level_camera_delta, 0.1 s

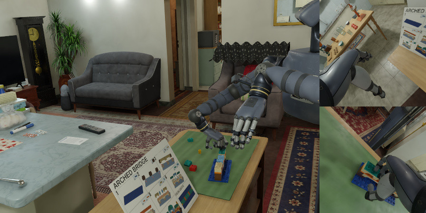R 258 708 1488, 1 100 -2, 96 -1 -29, 25, tips 16 19 107, 16 75 108, 6 44 74, -10 40 66, -21 39 60. L 249 398 916, 0 100 0, 70 0 71, 96, tips 15 12 123, 21 -106 124, 4 -106 125, -13 -107 122, -28 -104 102. Base. Camera 792, -2 29 96, 100 6 0

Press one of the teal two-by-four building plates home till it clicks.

R501488500501500501502t500500500i499502504m500500500r500500500l500500500 L500499500500500500500 B500500500
